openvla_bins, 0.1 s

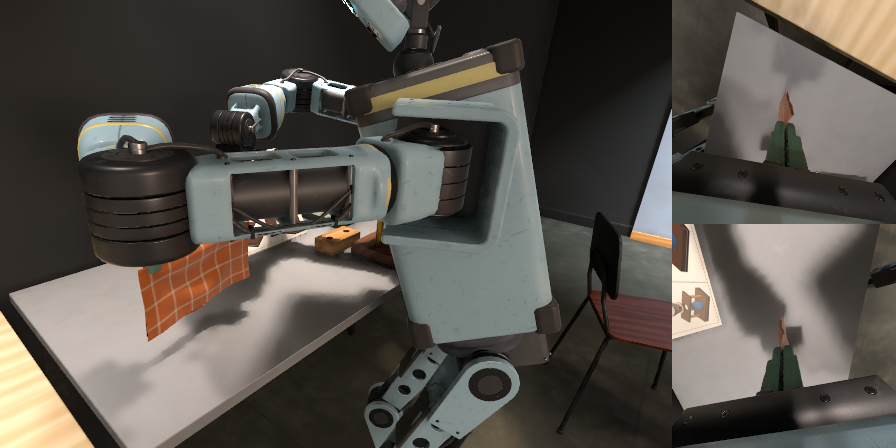R -215 1 896, -4 93 35, 87 21 -46, 2. L -322 71 711, -4 93 37, -87 -22 45, 2. Base. Camera 531, 4 -93 -36

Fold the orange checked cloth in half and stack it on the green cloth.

129 122 142 130 120 125 7 138 124 139 128 118 125 7 128 128 128
